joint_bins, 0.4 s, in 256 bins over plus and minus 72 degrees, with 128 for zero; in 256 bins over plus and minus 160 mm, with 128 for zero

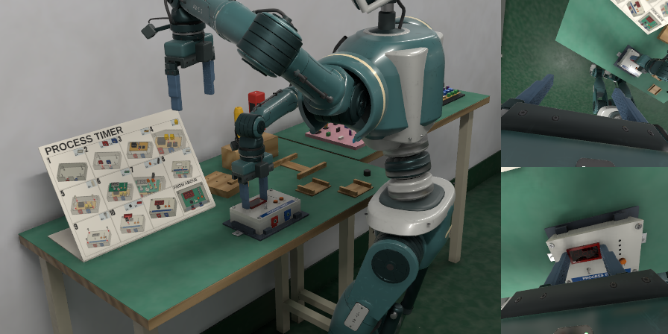R joints 66 9 -92 95 67 -86 103, 361 41 62, -2 1 -100, -28 -96 0, 57. L joints 1 121 24 113 129 -98 33, 321 345 438, 0 0 -100, 0 -100 0, 110. Torso joints 450. Base. Camera -424 1418 818, 46 -80 -38, -87 -48 -4

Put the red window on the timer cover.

128 128 128 128 128 128 128 166 128 128 128 128 128 128 128 255 128 128 128 128
